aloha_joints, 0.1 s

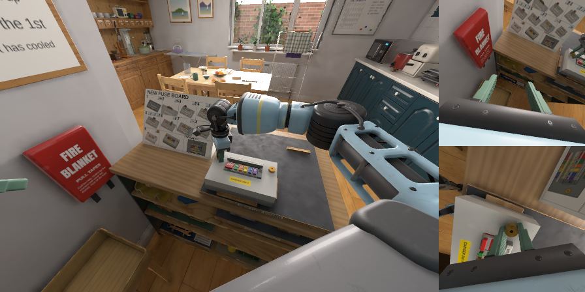R joints 111 28 -99 76 -87 82 -38, 577 -181 96, 0 0 -100, 100 -7 0, 24. L joints 116 81 -74 130 -93 69 27, 452 306 301, 61 -28 -74, -42 -91 0, 62. Torso joints 463. Base. Head -20 40. Camera 157 -29 531, 72 -26 -64, -33 -94 0
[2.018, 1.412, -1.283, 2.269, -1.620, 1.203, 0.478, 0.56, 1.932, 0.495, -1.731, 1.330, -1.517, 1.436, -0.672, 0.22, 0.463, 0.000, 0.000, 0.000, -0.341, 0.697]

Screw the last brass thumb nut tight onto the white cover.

[2.016, 1.412, -1.285, 2.266, -1.620, 1.201, 0.475, 0.56, 1.940, 0.489, -1.747, 1.325, -1.502, 1.419, -0.168, 0.00, 0.464, 0.000, 0.000, 0.000, -0.338, 0.697]
